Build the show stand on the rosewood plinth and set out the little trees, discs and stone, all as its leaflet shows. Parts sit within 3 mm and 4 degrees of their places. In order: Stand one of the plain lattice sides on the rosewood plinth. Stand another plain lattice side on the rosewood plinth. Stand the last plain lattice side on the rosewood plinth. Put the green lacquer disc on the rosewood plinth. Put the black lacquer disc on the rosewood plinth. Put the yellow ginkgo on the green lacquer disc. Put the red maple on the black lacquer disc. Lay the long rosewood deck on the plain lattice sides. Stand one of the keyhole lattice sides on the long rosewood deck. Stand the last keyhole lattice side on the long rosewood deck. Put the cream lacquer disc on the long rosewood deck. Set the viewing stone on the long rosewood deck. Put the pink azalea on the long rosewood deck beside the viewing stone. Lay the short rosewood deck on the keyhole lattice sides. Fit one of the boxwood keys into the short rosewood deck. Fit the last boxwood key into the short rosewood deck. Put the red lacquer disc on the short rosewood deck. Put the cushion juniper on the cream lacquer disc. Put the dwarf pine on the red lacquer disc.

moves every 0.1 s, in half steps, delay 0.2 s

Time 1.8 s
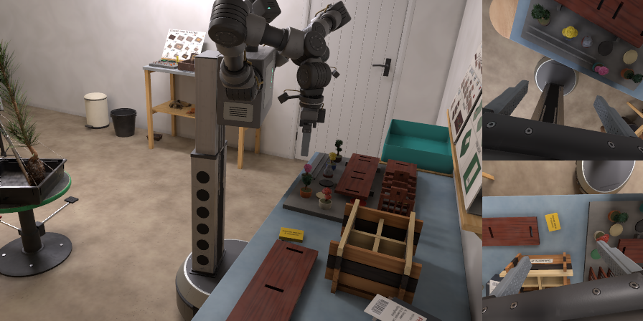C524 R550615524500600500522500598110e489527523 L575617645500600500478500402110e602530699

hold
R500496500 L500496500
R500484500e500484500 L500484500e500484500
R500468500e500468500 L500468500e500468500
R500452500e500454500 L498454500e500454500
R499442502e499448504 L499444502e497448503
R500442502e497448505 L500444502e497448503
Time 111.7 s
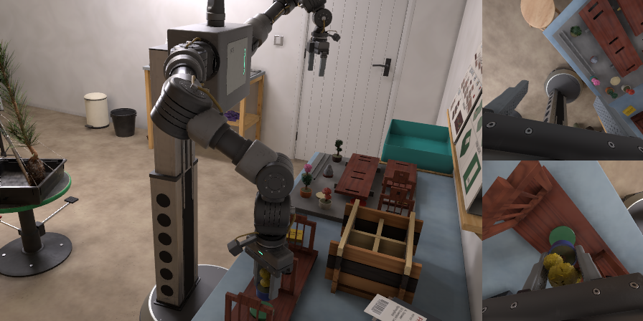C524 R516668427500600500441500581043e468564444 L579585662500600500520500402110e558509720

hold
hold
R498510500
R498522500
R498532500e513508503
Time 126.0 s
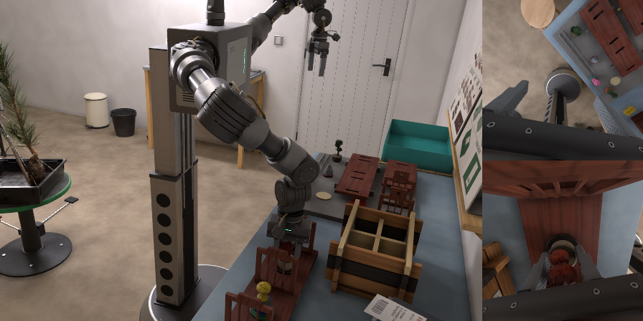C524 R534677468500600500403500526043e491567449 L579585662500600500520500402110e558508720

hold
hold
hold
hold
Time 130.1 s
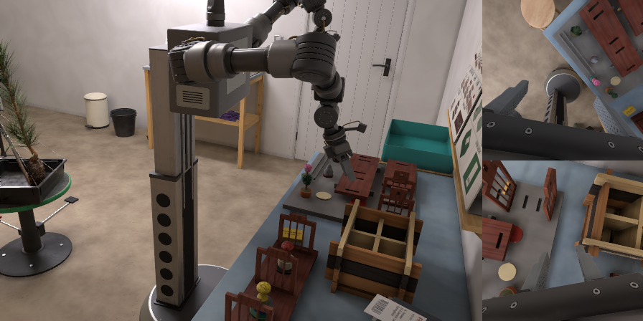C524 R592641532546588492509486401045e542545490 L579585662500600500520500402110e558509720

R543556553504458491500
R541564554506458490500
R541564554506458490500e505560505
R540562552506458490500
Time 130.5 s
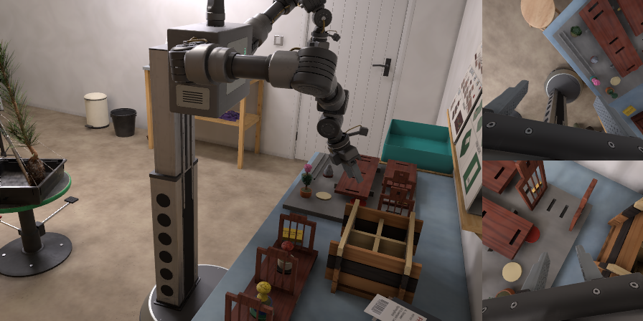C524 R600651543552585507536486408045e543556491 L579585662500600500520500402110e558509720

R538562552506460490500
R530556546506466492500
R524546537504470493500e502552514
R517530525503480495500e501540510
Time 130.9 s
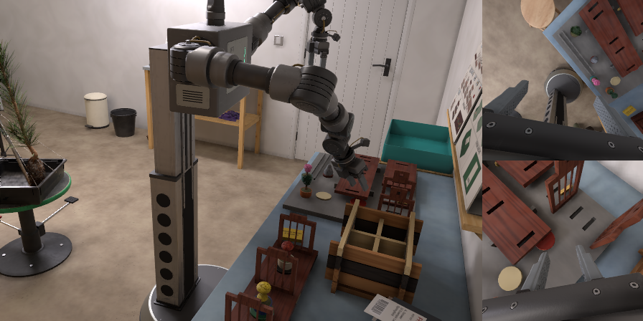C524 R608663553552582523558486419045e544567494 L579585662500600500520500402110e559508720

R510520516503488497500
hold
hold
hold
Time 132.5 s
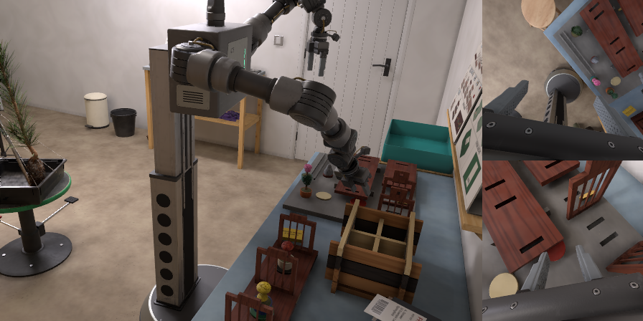C524 R612668560551580532567486427045e547573498 L578585664500600500522500402110e555509722

R500498506 L498500509 B500500566
R500500506 B500500572
B500500573
B500500570
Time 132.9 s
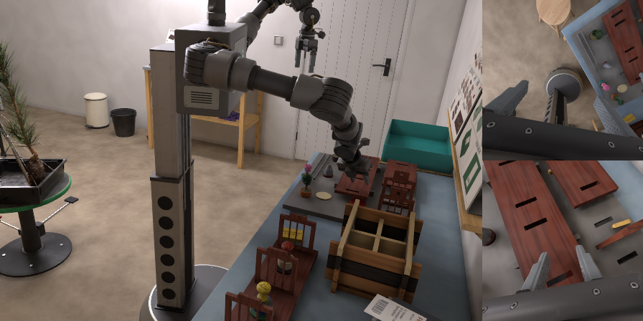C524 R617668587544580540579486441045e565573514 L566585684500600500539500408110e533509737

B500500561
B500500550
R501500496 B500500535
L501500496 B500500518
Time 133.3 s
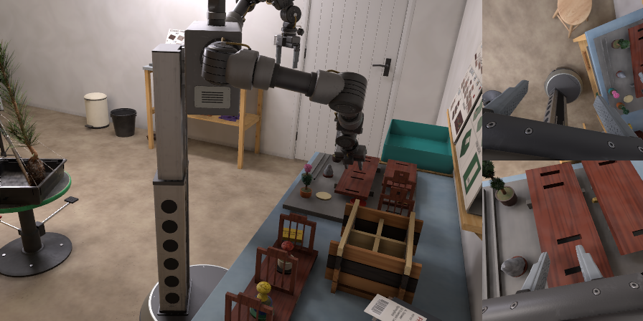C524 R618668615536580548589486456045e579573534 L550585701500600500555500416110e509509747

R500500494
R500500494 L502500493
hold
hold
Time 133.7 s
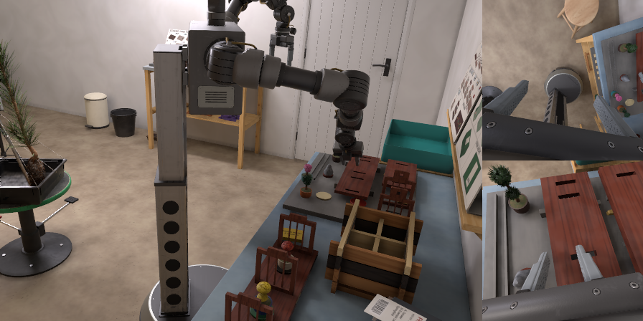C524 R618668619535580549590486459045e582573537 L547585703500600500557500418110e504509748

hold
R497508505
R496518507
R493526506
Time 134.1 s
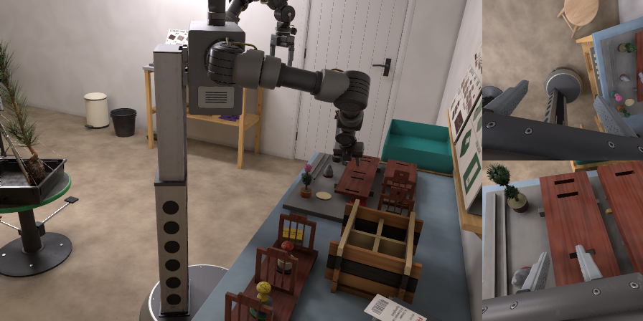C524 R618669619535580549590486459045e582573537 L547585703500600500557500418110e505509748

R495524505
R497520503
R499518502
R498516500
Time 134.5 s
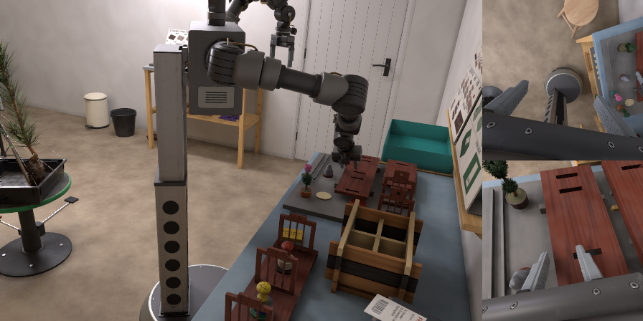C524 R617673620535580549590486459045e581577539 L547585703500600500557500418110e505509748

R500512500
hold
hold
R500500500
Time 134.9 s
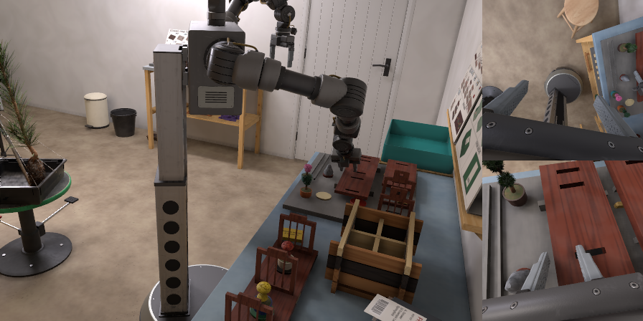C524 R617676620535580549590486459045e581579539 L547585703500600500557500418110e505509748

R500500500500500500460
R500500500500500500460
R498500500500500500460
R498500500500500500460
R498502500500500500490
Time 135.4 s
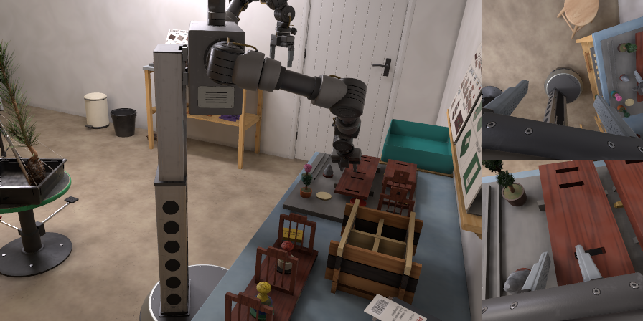C524 R617676620535580549590486458035e581579539 L547585703500600500557500418110e505509748

R498502500500500500490
R498502500500500500490
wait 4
R498494500
R498488500
R500478500
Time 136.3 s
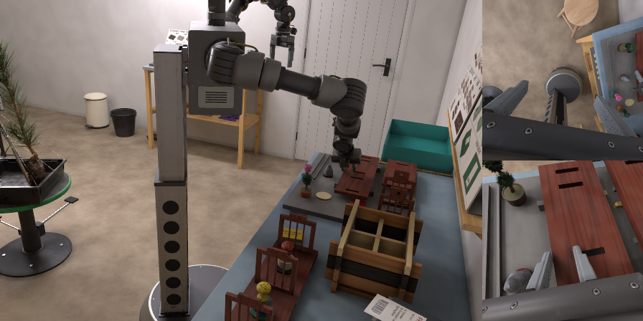C524 R617676620535580549590486459035e581579539 L547585703500600500557500418110e505509748

R502470500
R500472500
R500478500
hold
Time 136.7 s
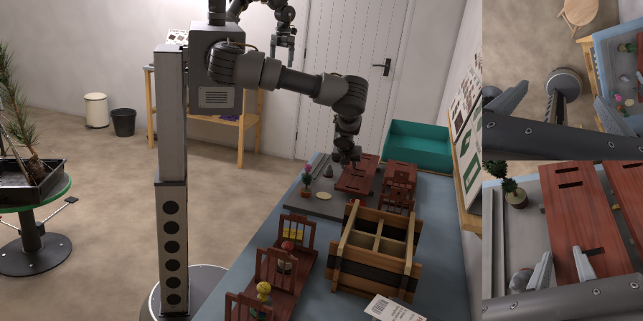C524 R617672620534580549590487458035e581576538 L547585703500600500557500418110e505509748

R500492498
hold
R500496498
hold
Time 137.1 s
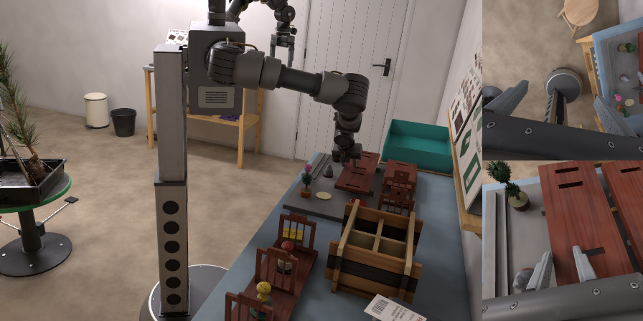C524 R617670620534580549590487458035e581575538 L547585703500600500557500418110e505509748

R500490500
R500476498
R502452493499498496500
R504426483499494496500
R506402474500488498500
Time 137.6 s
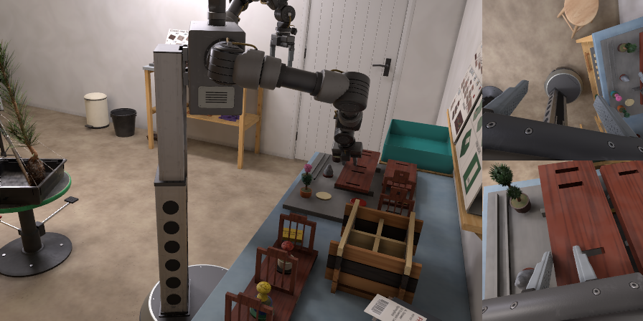C524 R617667620534580549590486459035e582572537 L547585703500600500557500418110e505509748

R509390463500486500500e502410450
R514394449500480500500e492412438
R518414431500476498500e486428431
R519444423500472498500e482452430
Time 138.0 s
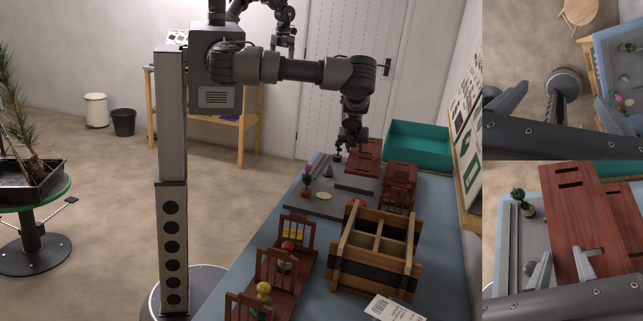C524 R619647613530580552594486468035e582557527 L547585703500600500557500418110e505509748

R519474423501472498500
R517494436500476498500
R514498457501484498500
R507500478500492498500e495506481
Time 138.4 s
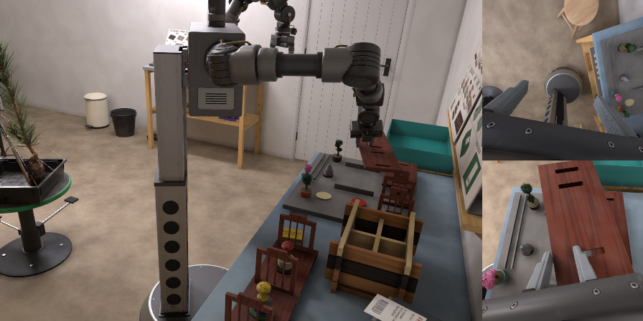C524 R622641599520580556598486486035e579551515 L547585703500600500557500418110e504509748

R500500492
hold
hold
R500502498500500502475
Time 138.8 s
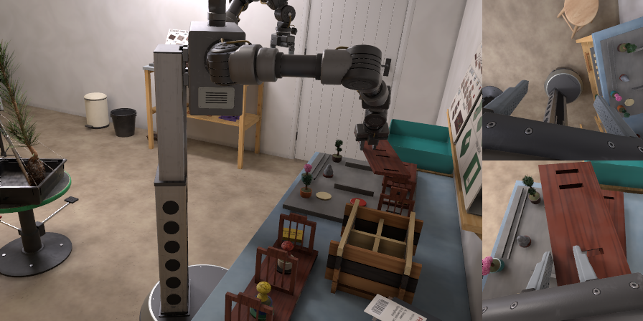C524 R623640596518580557598485489025e578552513 L547585703500600500557500418110e504509748

R500504498
hold
hold
hold
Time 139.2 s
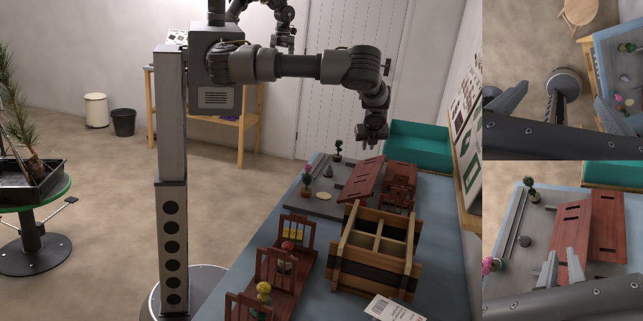C524 R623641596517580557598486489002e578552513 L547585703500600500557500418110e504509748

hold
hold
R498506500500504500540
R494516500500508500540
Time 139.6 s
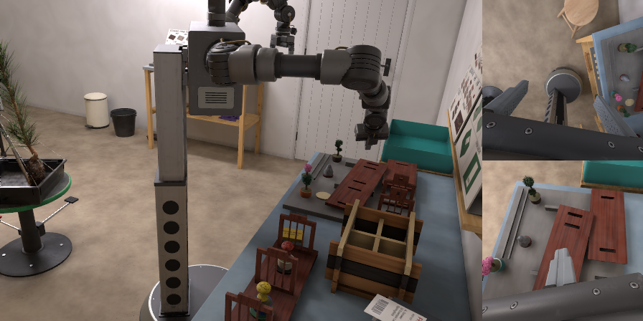C524 R623641596518580557598486489000e578552513 L547585703500600500557500418110e504509748

R484532502500516500540
R478544502500524500531
R472558503500532500500
R468566502500536500500
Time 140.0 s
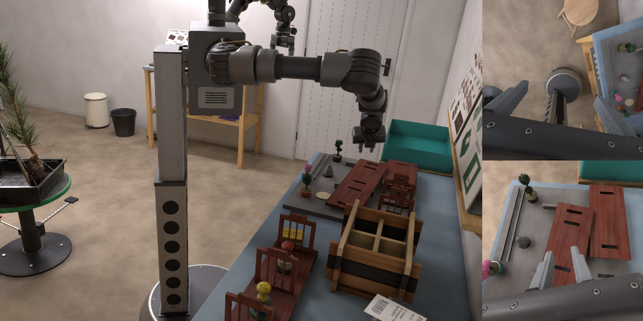C524 R620648597524580555596487477045e578556513 L547585703500600500557500418110e504509748

R468570502500534500500
R468568502500532498500
R474558503500528498500
R478546504500524500500
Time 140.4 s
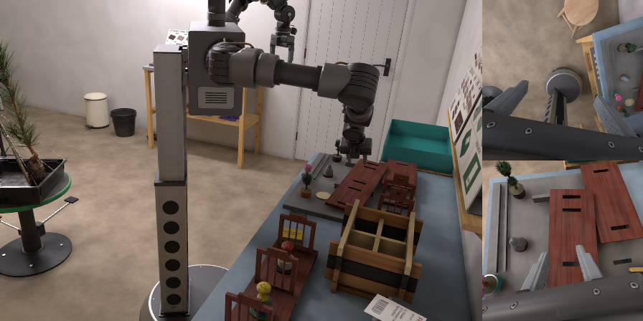C524 R614661597536580547589486456045e578566513 L547585703500600500557500418110e504509748

R486532502500516500500
R490520501500510500500e501514512
hold
hold
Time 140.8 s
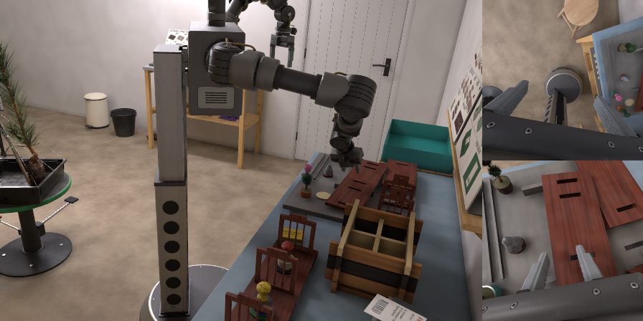C524 R611667597541580543583486447045e578573516 L547585703500600500557500418110e504509748

hold
hold
R500512498502500500500
R498522499506500499500
R498530499507500496500
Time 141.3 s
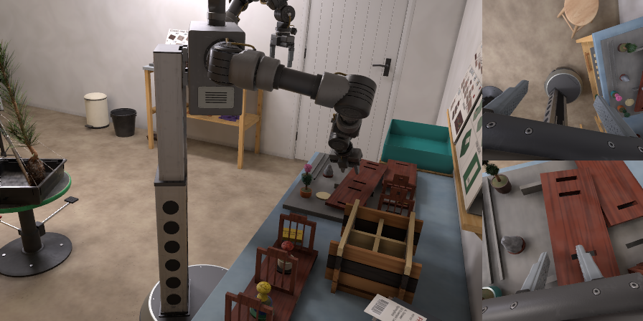C524 R611667597541580544583486447045e578573516 L547585703500600500557500418110e505509748

R498526500507500496500
R500522500505500497500
R500518502506502499500e489532488
R500516502e488532486
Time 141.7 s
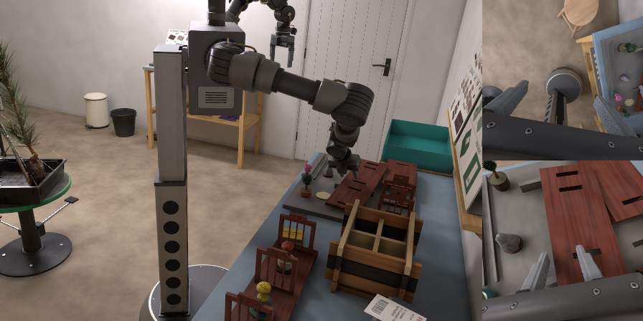C524 R611673597543577547583487446045e576579514 L547585703500600500557500418110e504509748

R500514500504500499500e489528488
Re495514495
hold
hold
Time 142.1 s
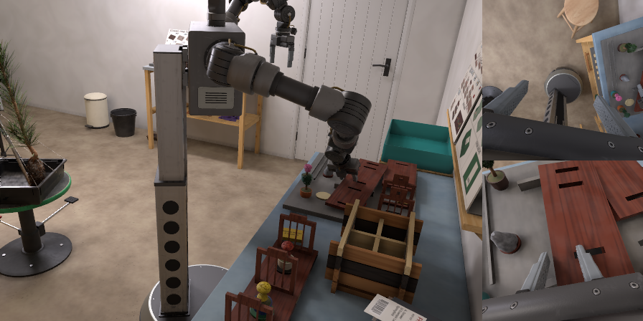C524 R611675598544576549583487445045e575584513 L547585703500600500557500418110e504509748

R498502500498500500460
R498502500498500500460
R498502500500500500460
R498500500500500500460
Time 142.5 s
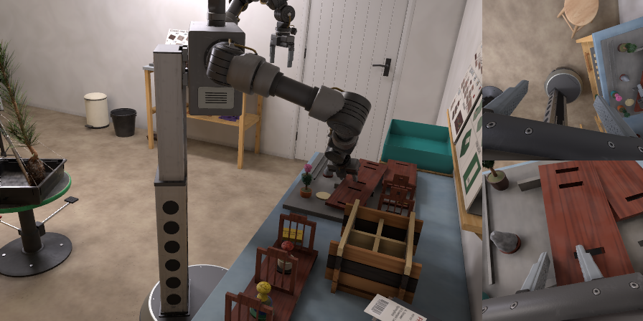C524 R611675598544576548583487446039e575584513 L547585703500600500557500418110e504509748

R500502498500500500465
hold
hold
hold
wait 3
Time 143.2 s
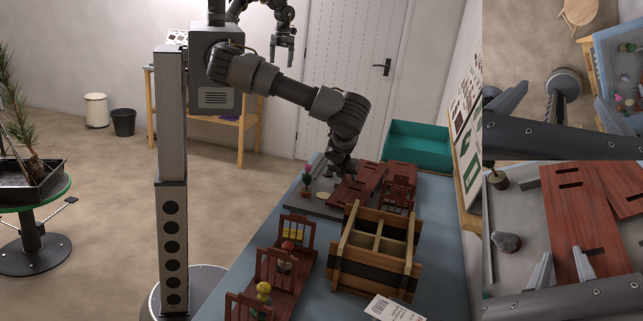C524 R611675598544576549583487446035e575584513 L547585703500600500557500418110e504509748

R500498498
R500496498
R500492500
R500488500
R502486501
R502488500
R500490500
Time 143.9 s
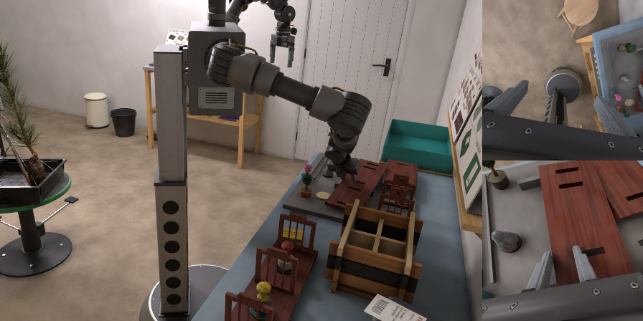C524 R611674597543576549583488446035e575583512 L547585703500600500557500418110e504509748

R498492500
R500494500
hold
hold
